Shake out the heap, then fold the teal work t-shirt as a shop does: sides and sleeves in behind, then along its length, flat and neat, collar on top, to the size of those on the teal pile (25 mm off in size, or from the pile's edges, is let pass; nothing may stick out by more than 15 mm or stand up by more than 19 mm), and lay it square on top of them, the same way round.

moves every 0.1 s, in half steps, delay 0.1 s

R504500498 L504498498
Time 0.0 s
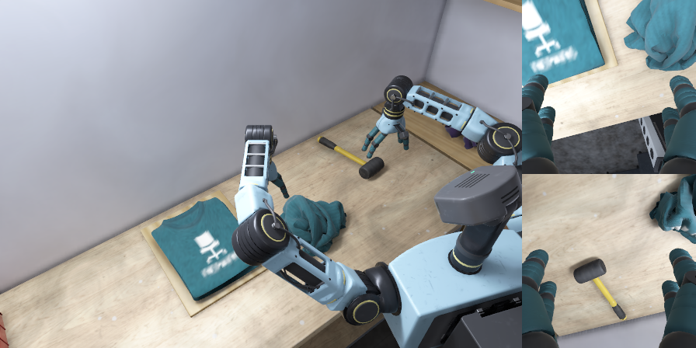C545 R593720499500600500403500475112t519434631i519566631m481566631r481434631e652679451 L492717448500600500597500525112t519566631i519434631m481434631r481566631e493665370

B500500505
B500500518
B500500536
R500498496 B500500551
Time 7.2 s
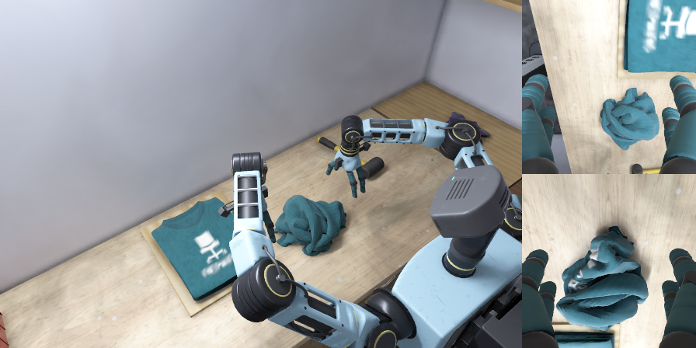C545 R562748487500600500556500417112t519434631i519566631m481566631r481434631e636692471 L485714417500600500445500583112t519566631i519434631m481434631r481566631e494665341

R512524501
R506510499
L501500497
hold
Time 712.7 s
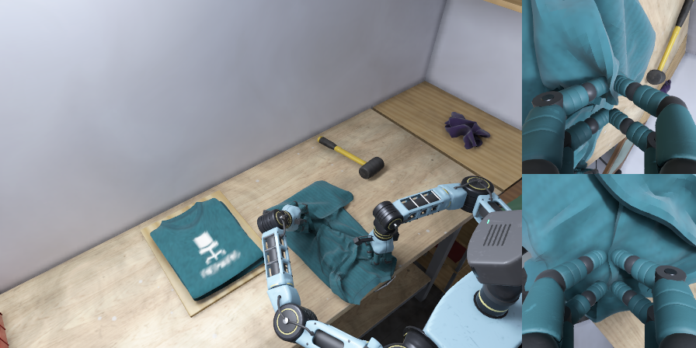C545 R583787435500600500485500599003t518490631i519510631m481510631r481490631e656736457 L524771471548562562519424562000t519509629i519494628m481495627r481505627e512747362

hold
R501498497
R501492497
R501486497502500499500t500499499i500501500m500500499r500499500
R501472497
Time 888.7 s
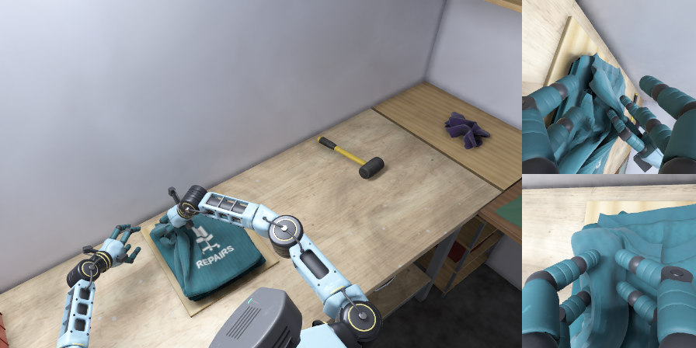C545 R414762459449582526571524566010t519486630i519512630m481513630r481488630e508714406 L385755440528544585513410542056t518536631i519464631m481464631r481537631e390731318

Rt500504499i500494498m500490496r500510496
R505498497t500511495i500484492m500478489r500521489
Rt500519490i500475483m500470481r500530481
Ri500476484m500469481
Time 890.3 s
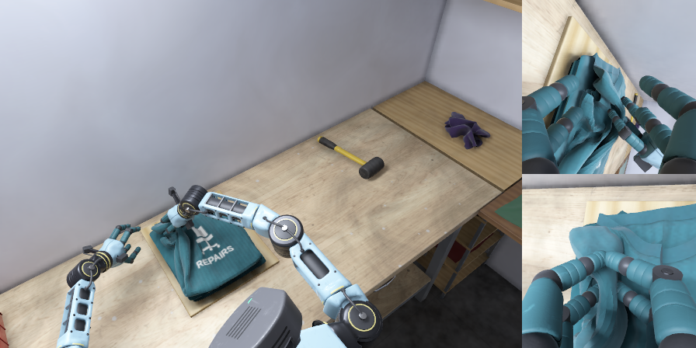C545 R414762459449582526572523566000t519493628i519502627m481510630r481492629e509713406 L385755440528544585513410542056t518536631i519464631m481464631r481537631e390731318

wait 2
R505496497
R507492497
R509486496
R509480496
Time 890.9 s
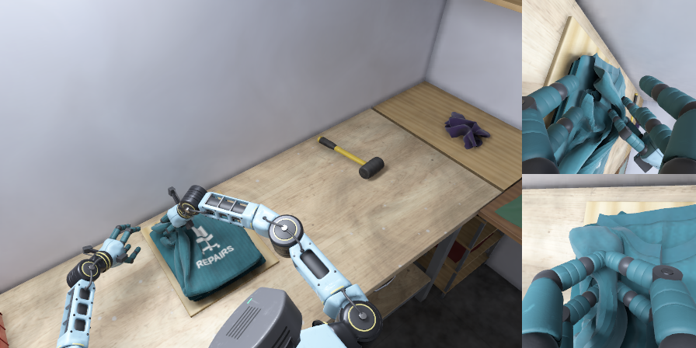C545 R414761459449582527572523566000t519493628i519502627m481510630r481492629e509713406 L385755440528544585513410542056t518536631i519464631m481464631r481537631e390731318

R512478497
R512476497
R514474498
R514474498
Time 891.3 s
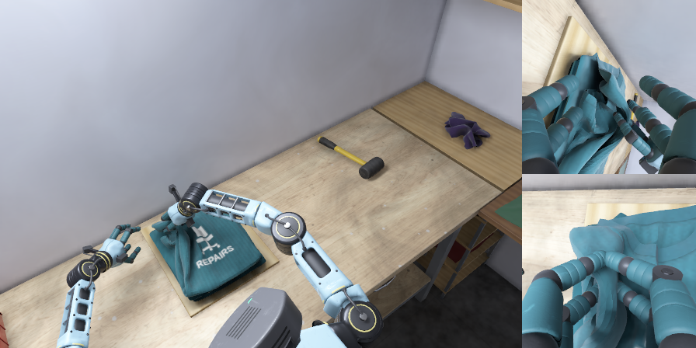C545 R415758459449582527572523566000t519493628i519502627m481510630r481492629e511711407 L385755440528544585513410542056t518536631i519464631m481464631r481537631e390731318

R515476500
R515478500
R517478499
R518476501
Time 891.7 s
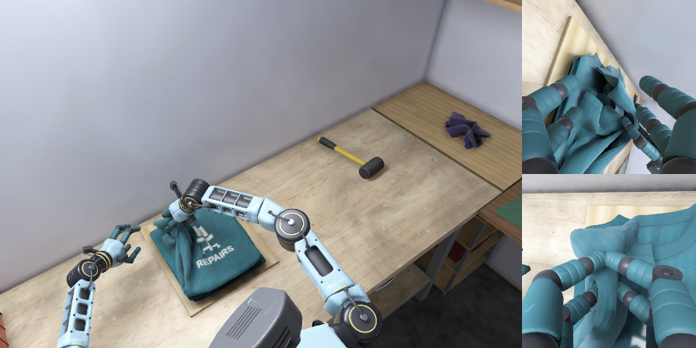C545 R417754459449582527572523566000t519493628i519502627m481510630r481492629e513709408 L385755440528544585513410542056t518536631i519464631m481464631r481537631e390731318

R521478502
R521478502
R521480502
R521482502
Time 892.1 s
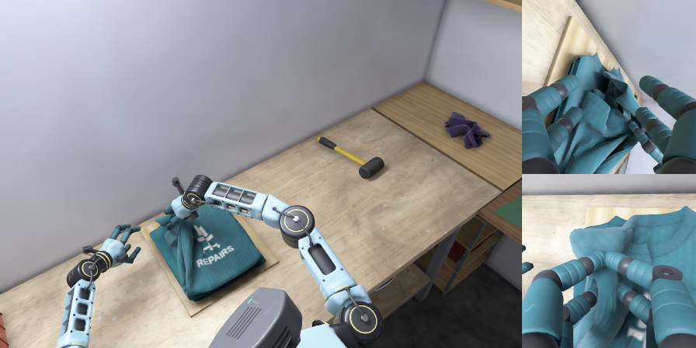C545 R419751459449582527572523566000t519493628i519502627m481510630r481492629e516707409 L385755440528544585513410542056t518536631i519464631m481464631r481537631e390731318

R518486501
R513490500
R509494500
hold
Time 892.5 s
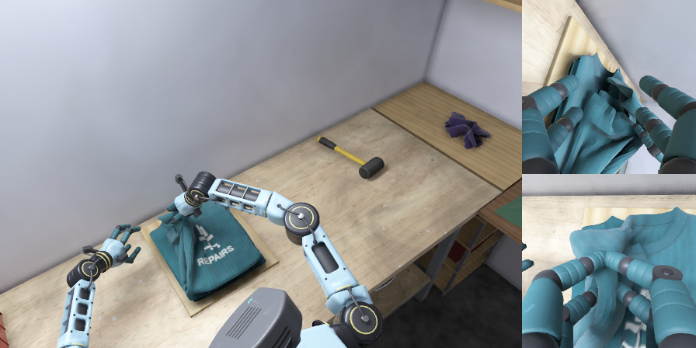C545 R422748460449582527572523566000t519493628i519502627m481510630r481492629e518706410 L385755440528544585513410542056t518536631i519464631m481464631r481537631e390731318

hold
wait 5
R501498497
R498500496503500501500
R493502494
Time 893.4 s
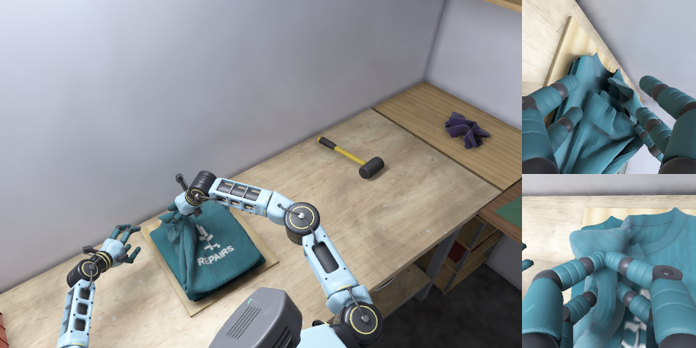C545 R422748460449582527572523566000t519493628i519502627m481510630r481492629e518706410 L385755440528544585513410542056t518536631i519464631m481464631r481537631e390731318

R490504493504502500500
R485508491505502502500
R481510493505504502500
R479512492505504502500
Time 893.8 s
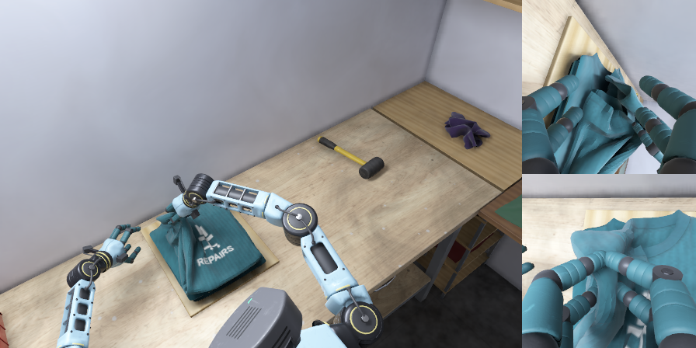C545 R420749459449581529572522566000t519493628i519502627m481510630r481492629e517706409 L385755440528544585513410542056t518536631i519464631m481464631r481537631e390731318

R479512492505504502500
R479514492506504504500
R480514494506502504500
R481514493506504504500
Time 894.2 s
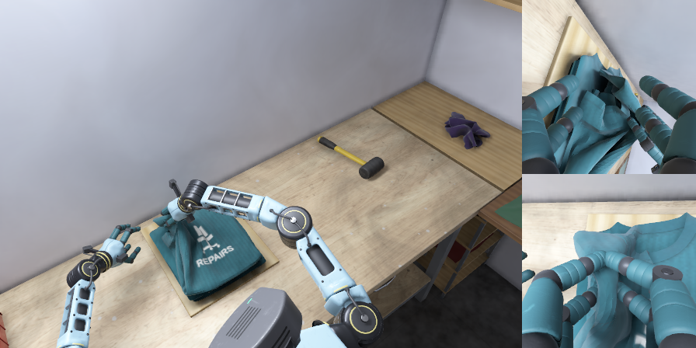C545 R416752459449580533573521565000t519493628i519502627m481510630r481492629e514707408 L385755440528544585513410542056t518536631i519464631m481464631r481537631e390731318

R481514493507504501500t500498503i500504504m500503501r500496502
R483516492507504501500
R484516494507502501500t500500502i500502503
R485518496507502501500t500504501i500498502m500502501
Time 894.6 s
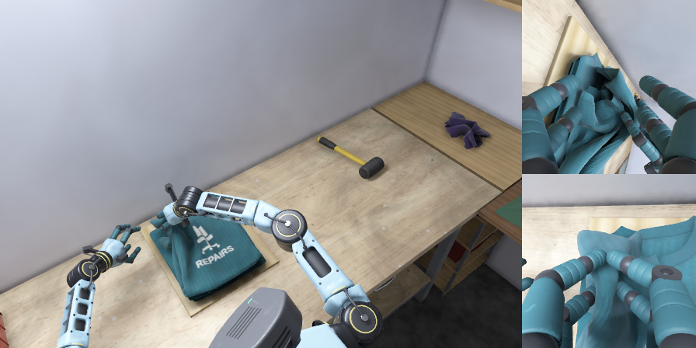C545 R412754458449578536574519564000t519491631i519506630m481512630r481489631e511708406 L385755440528544585513410542056t518536631i519464631m481464631r481537631e390731318

R485518496507502501500t500505500i500497501
R487520495507504501500t500505500i500496500
R489518494t500507499i500494499
R494510496505502502500t500505498i500493497m500496499r500504499
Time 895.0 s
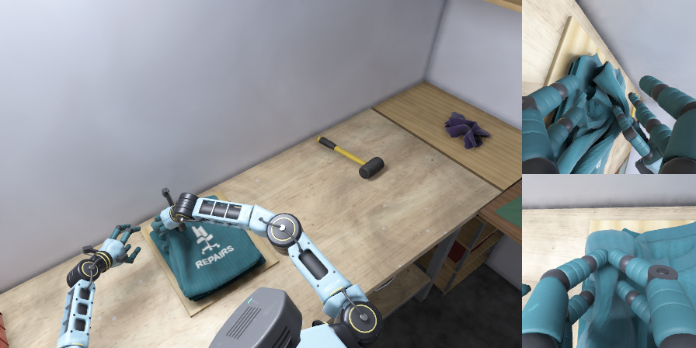C545 R409758458449576540575517564000t519493632i519506632m481513631r481488631e508710405 L385755440528544585513410542056t518536631i519464631m481464631r481537631e390731318

R499504498t500514493i500479489m500481492r500519492
Rt500522486i500467477m500469482r500530482
R504498498500500500500t500525483i500463472m500468478r500532478
Rt500524484
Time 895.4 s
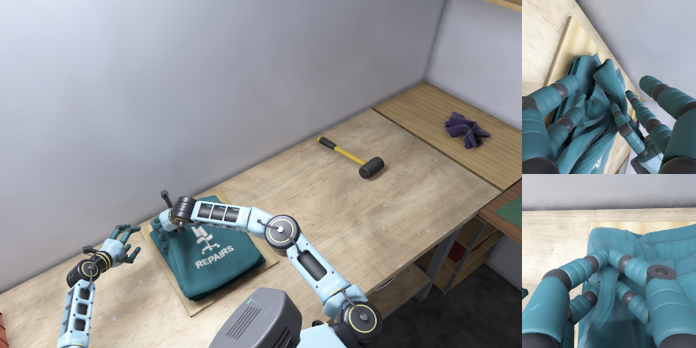C545 R408759458449575542576516563000t519495631i519505632m481509630r481492630e507711404 L385755440528544585513410542056t518536631i519464631m481464631r481537631e390731318

Rm500468479
Rt500523485
hold
R506498499
R511496499498498501500
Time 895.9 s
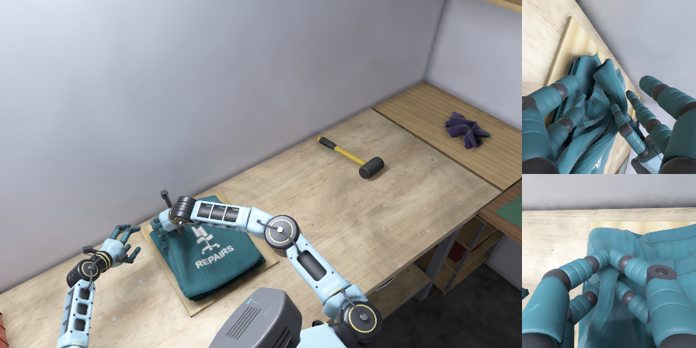C545 R408759458449576541576516563000t519496631i519505632m481509630r481492630e506711404 L385755440528544585513410542056t518536631i519464631m481464631r481537631e390731318

R516494501495498503500
R524490504492496502500
R529488506490496502500
R529488506490494502500
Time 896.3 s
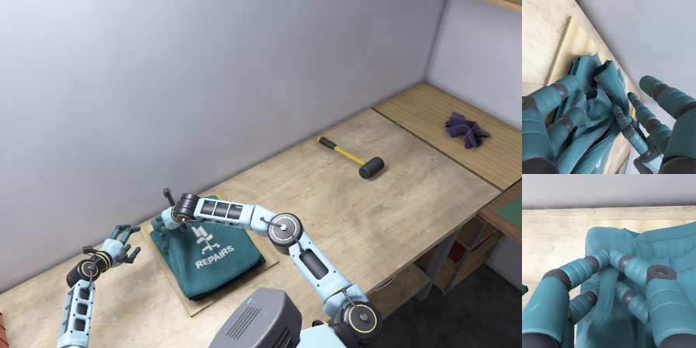C545 R410758458448576538575519564000t519496631i519505632m481509630r481492630e509710405 L385755440528544585513410542056t518536631i519464631m481464631r481537631e390731318

R530488508490494502500
R529488506488494503500
R531488506488494503500
R531486506488494503500
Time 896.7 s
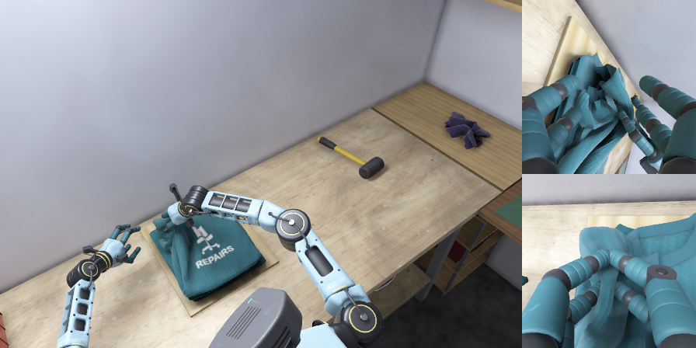C545 R415756460446578532572524565000t519496631i519505632m481509630r481492630e513710408 L385755440528544585513410542056t518536631i519464631m481464631r481537631e390731318

R531488506490494502500
R529486506490494502500m500469479
R530488508490494502500
R529488506490494502500
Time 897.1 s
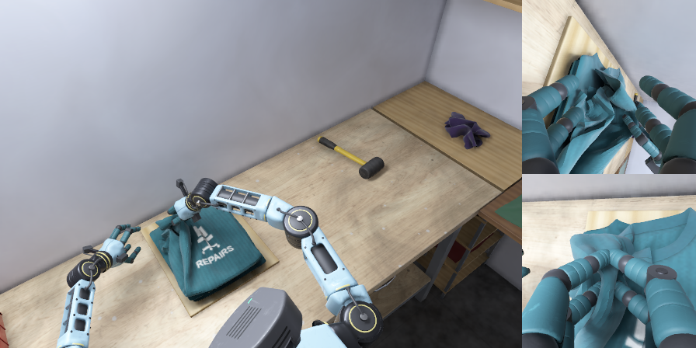C545 R419754461443578526570529566000t519496631i519505632m481509630r481492630e518710410 L385755440528544585513410542056t518536631i519464631m481464631r481537631e390731318

R527490505490496502500
R519492502492496502500
hold
R506496499
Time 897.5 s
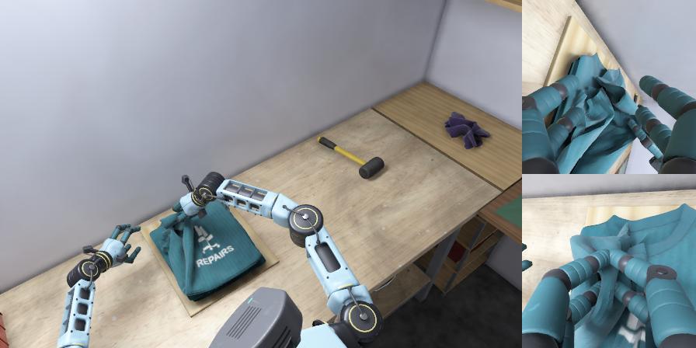C545 R423753462442579520567533566000t519496631i519505632m481509630r481492630e521711412 L385755440528544585513410542056t518536631i519464631m481464631r481537631e390731318

hold
hold
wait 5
R505500497 L505498497499500503500
R505500497501500502500 L508498498498502505500
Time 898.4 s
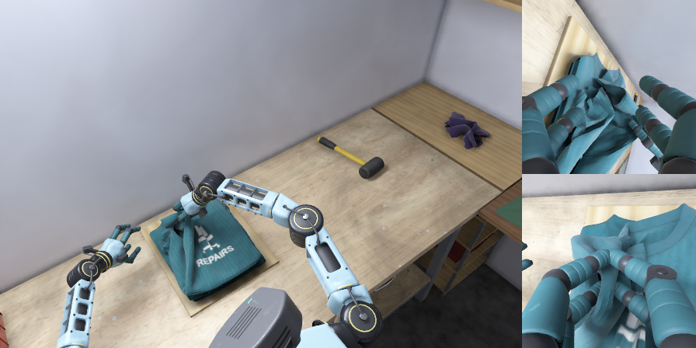C545 R423753462442579519567533566000t519496631i519505632m481509630r481492630e521711412 L385755440528544585513410542056t518536631i519464631m481464631r481537631e390731318

R508500498499498503500 L513496500495504509500
R510498498497498503500 L519494502493508514500r500499500
R513498500497498503500 L521492503491510519500
R516498501498498505500 L526492504489512525500t500499500i500502500m500502500r500498500
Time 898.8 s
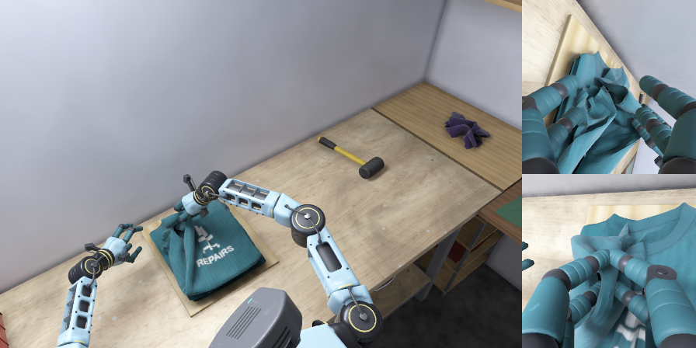C545 R424753462441578518566535566000t519496631i519505632m481509630r481492630e522711412 L387755441528548583520412544056t518536631i519464631m481464631r481537631e390729319

R518500501496498506500 L528492505488512526500i500501500m500501500r500499500
R517500499496496506500 L531492506486514526500i500502500m500502500r500498500
R517500499495496504500 L531492506486514526500i500500501m500500501r500500501
R517498499495496504500 L529492506487514528500t500499500i500502500m500502500r500499500
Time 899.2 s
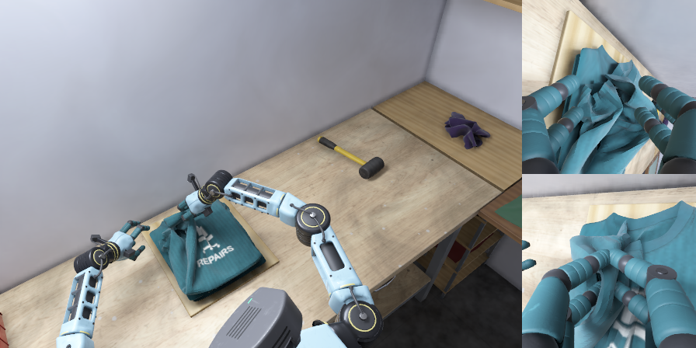C545 R426753463438577516564538567000t519496631i519505632m481509630r481492630e526712413 L391754442527557578535419547054t518536631i519465631m481465631r481535631e391725322

R517498499496496506500 L528492505488512527500i500500501m500500501
R518498501496498506500 L530492504488512527500i500501500m500501500r500499500
R515500500496496506500 L530492504488512526500
R515498500495496504500 L531492506486514526500t500499500i500502499m500502499r500498500
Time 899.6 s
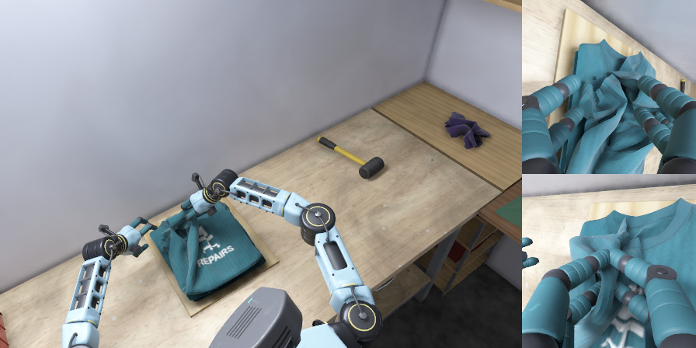C545 R429753463435575513562541567000t519496631i519505632m481509630r481492630e529713414 L396754443522566572551430549053t518535631i519466631m481466631r481534631e394720326

R515500500495496504500 L531492506486514526500i500501500m500501500r500499500
R517500499495498504500 L531494506488514527500i500501500m500501500r500499500
R517500499496498506500 L530492504488514527500t500499500
R517498499496498506500 L530494504488512527500i500501500m500501500r500499500
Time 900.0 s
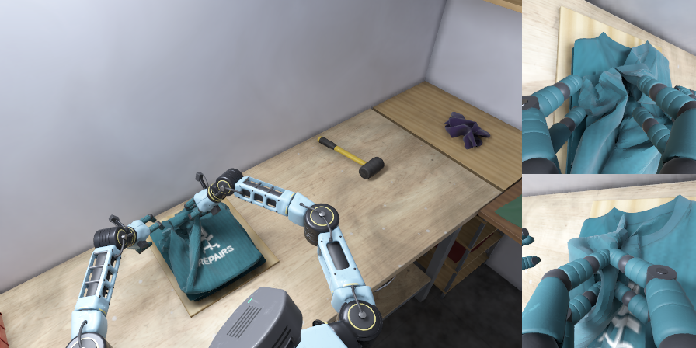C545 R431753463433574510560544567000t519496631i519505632m481509630r481492630e532714415 L401753444517574565565442549051t518534631i519467631m481467631r481533631e399716331

R515498500496496506500 L530492504488512526500
R515498500496496506500 L530494504488512526500m500501500
R513500499 L526492504488512523500t500499500
R513500499497498503500 L523494503490510522500
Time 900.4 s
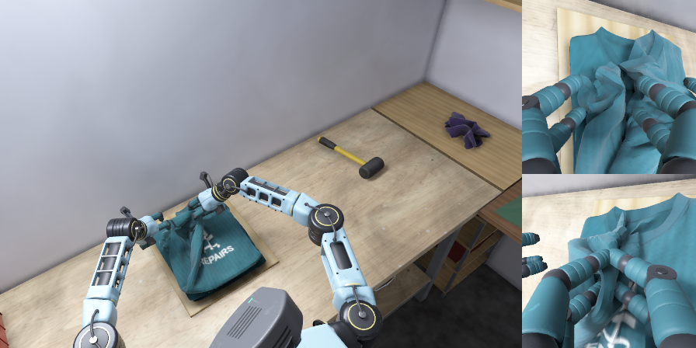C545 R433753464430571508557548567000t519496631i519505632m481509630r481492630e535716416 L405752445510581558576456548050t518534631i519467631m481467631r481533631e404713335

R510498498 L518494501492508517500
R507498497499498503500 L513496499494504511500
hold
hold
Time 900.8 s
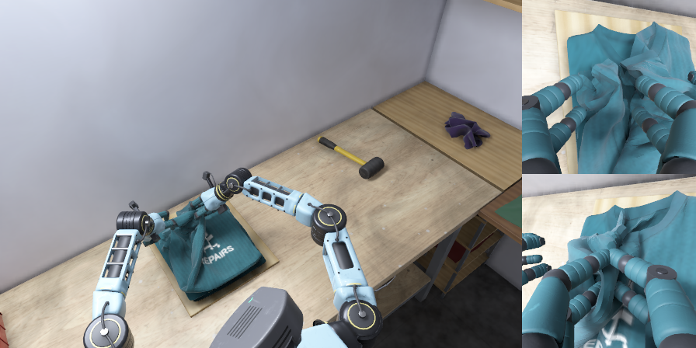C545 R435753464429570506555549567000t519496631i519505632m481509630r481492630e536717416 L408752446505584554582466546049t518533631i519467631m481468631r481533631e409711338

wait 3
R500498496
R498498496
hold
hold
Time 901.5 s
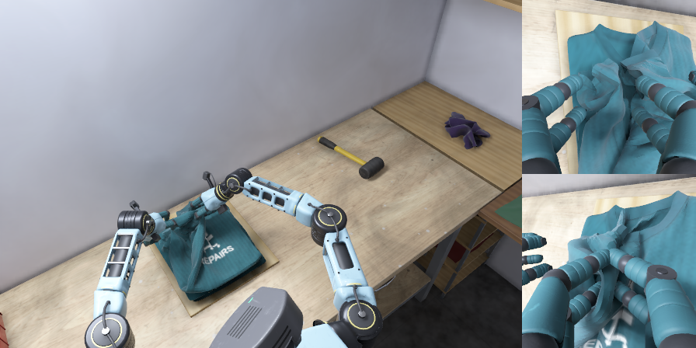C545 R435753464429570506555550567000t519496631i519505632m481509630r481492630e537717416 L408752446504584554582466546049t518533631i519467631m481468631r481533631e409711339

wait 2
R502496495 L501500497503502501500
R504494494 L502502499503500503500m500499500
R506490495 L503508503506500504500
R508486494 L505512506509498505500i500499500
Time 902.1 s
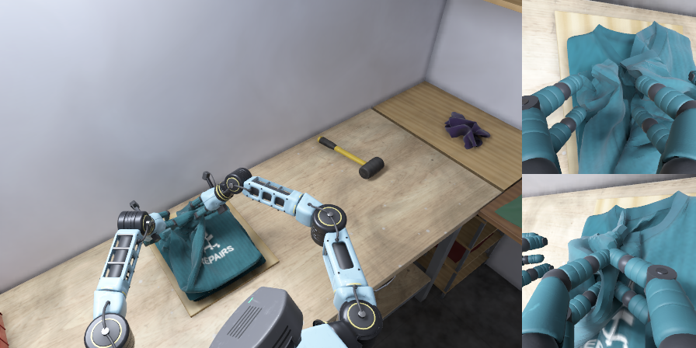C545 R435753464429570506555550567000t519496631i519505632m481509630r481492630e537717416 L408752446504584555582466545049t518533631i519467631m481468631r481533631e409711339

R508482494499500498500 L507516510513498505500
R510482493 L506518513514498507500t500501500r500501500
R509482491 L506520513514498507500
R509484491 L507522515513500505500
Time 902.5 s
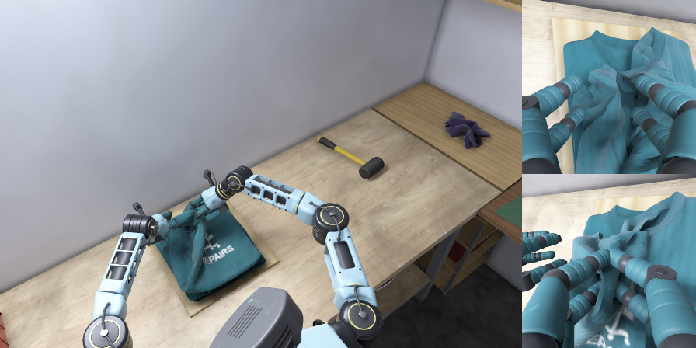C545 R436751463430571506555549567000t519496631i519505632m481509630r481492630e538715416 L409754448501580560583466544050t518533631i519467631m481467631r481533631e408712338

R509484491 L507524515511500504500
R510484493 L505526515509500505500
R512484492 L503530516
R512484492 L502530514
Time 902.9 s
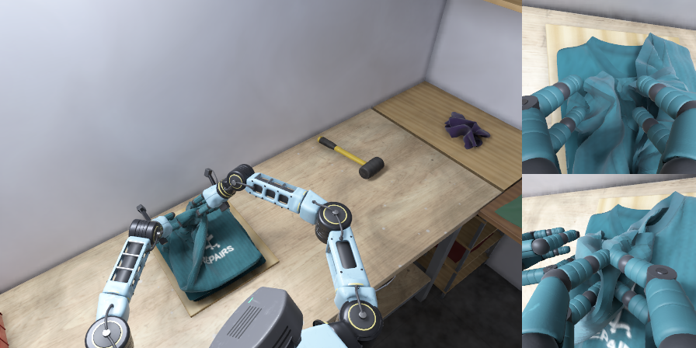C545 R437748462430571506555549567000t519496631i519505632m481509630r481492630e540714416 L410759451499576565584466542051t518534631i519467631m481467631r481533631e408714339

R510486493 L503526512
R506490495 L501520506
R504494494 L501510502502500499500
hold
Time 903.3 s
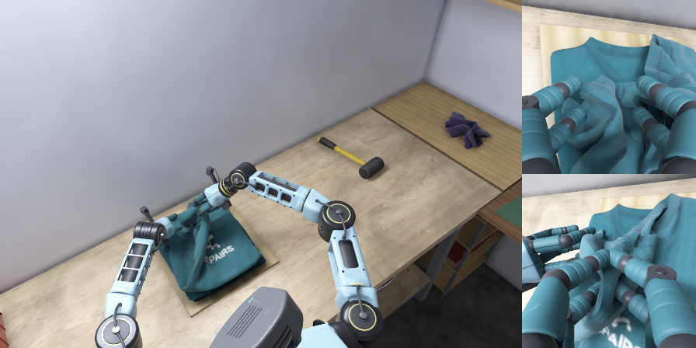C545 R439746462430571506555549567000t519496631i519505632m481509630r481492630e542713416 L410763454498576565584466542051t518534631i519467631m481467631r481534631e412718341

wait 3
Lt500499500i500501500r500499500
hold
Li500502500m500502500r500498500
Lt500493499i500511498m500511498r500489498
Lt500498500i500503500m500503500r500497500
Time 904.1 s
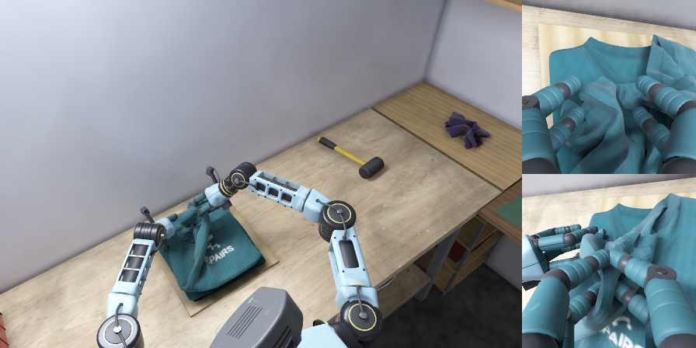C545 R439746461430571506555550567000t519496631i519505632m481509630r481492630e542713416 L410764455498575566584465542049t518533631i519467631m481467631r481533631e412718341

Lt500491499i500513498m500513498r500487498
Lt500500501i500500501m500500501r500500501
Lt500495500i500508499m500508499r500492499
Lt500501501i500499501m500500501r500501501
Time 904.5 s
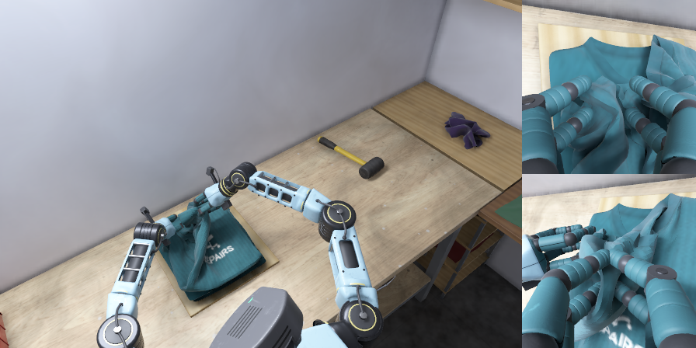C545 R439746461430571506555550567000t519496631i519505632m481509630r481492630e542713416 L410764455498575566584465542033t518526630i519477630m481477630r481524630e412718341

Lt500494499i500509498m500509498r500491498
Lt500499500i500501500m500501500r500499500
Li500498501m500497501r500502501
Lt500501501i500499501m500499501r500501501
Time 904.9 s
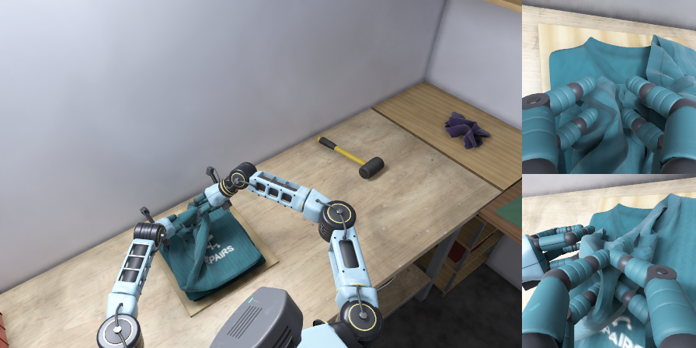C545 R439746461430571506555550567000t519496631i519505632m481509630r481492630e542713416 L410764455498575566584465542026t518524630i519481630m481481630r481520630e412718341

L501498497500498500500t500495499i500507498m500507498r500493498
Lt500499500i500501500m500501500r500499500
Lt500493498i500510497m500510497r500490497
Lt500500501i500499501m500499501r500501501
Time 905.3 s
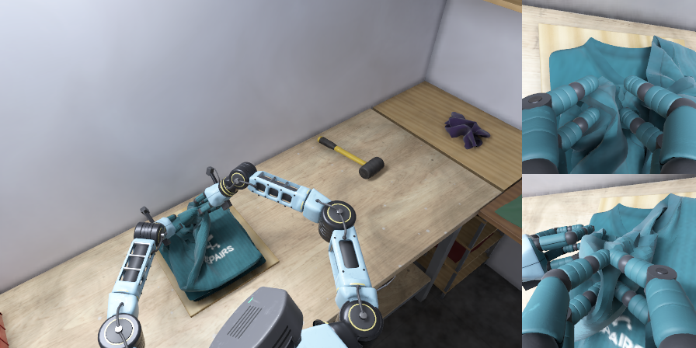C545 R439746461430571506555550567000t519496631i519505632m481509630r481492630e542713416 L410764455498575566584465543023t518522630i519482630m481482630r481518630e413718342

Lt500495499i500507498m500507498r500493498
Lt500500501i500497502m500497502r500504502
Lt500495498i500507498m500507498r500493498
Lt500500501i500496502m500496502r500503502
Lt500498499i500503499m500503499r500497499
Lt500501502i500498502m500498502r500502502
Lt500498499i500503499m500503499r500497499
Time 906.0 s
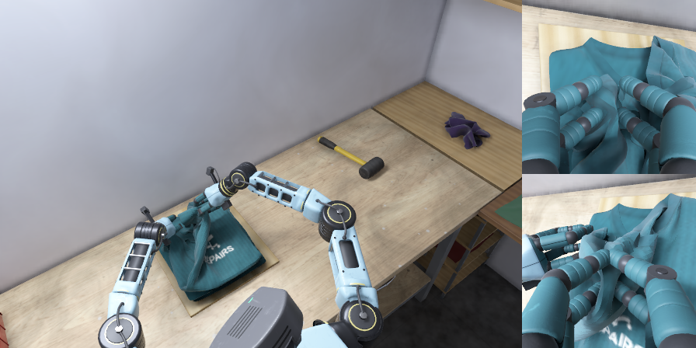C545 R439746461430571506555550567000t519496631i519505632m481509630r481492630e542713416 L410764455498575566583465543014t518517630i519487630m481486630r481514630e413718342

Lt500491497i500514494m500514494r500486494
Lt500499500i500500501m500501500r500500501
Lt500495499i500507498m500508498r500493498
Lt500504502i500495503m500496502r500504502
Lt500496498i500507497m500507497r500492497
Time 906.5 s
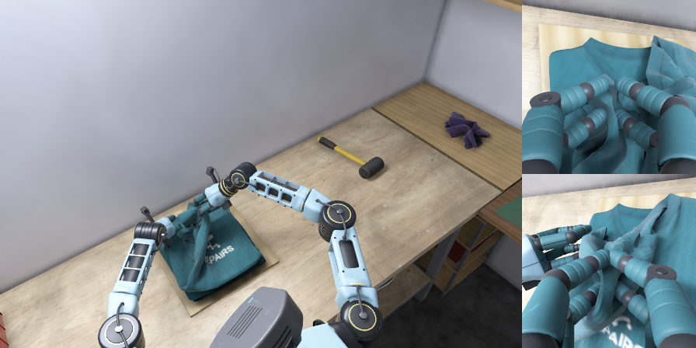C545 R439746461430571506555550567000t519496631i519505632m481509630r481492630e542713416 L410764455498575566583465543005t518513629i519492629m481491629r481510629e413718342

Lt500502501i500497501m500497501r500502501
Lt500494499i500508497m500509497r500491497
Lt500489496i500516492m500518491r500482491
Lt500502502i500495503m500497502r500503502
Lt500501501i500498502m500502500r500497500
